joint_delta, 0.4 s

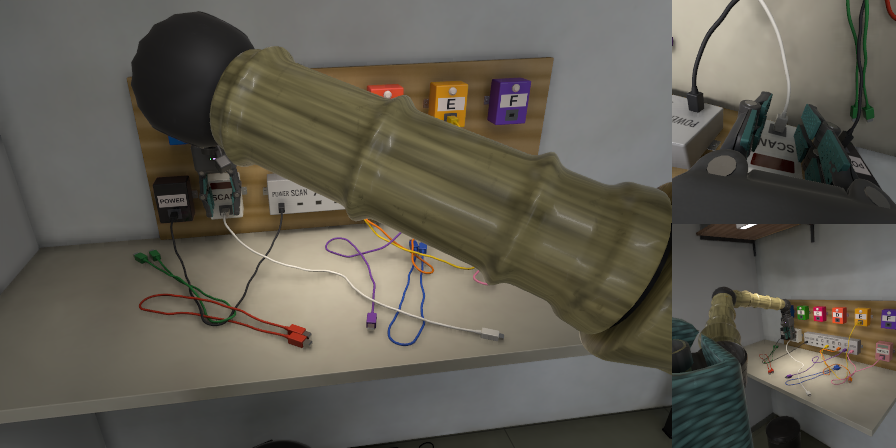R joints 110 16 -70 67 61 -68 3, 687 -882 120, 3 -14 -99, 98 19 0, 42. Torso joints 610. Base. Camera 386 39 527, 6 -89 -44, -100 -6 -3

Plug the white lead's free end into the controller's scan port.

R533448463581501482528500 B500500500
